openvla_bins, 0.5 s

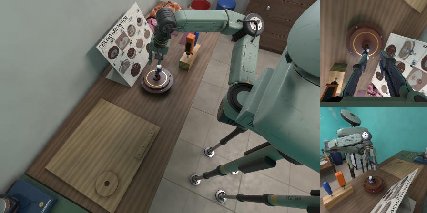R -25 -236 822, -19 33 92, -97 -20 -13, 33. Base. Camera 1602, -1 -47 -88

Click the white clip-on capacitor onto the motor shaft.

109 150 98 162 79 152 69 128 128 128
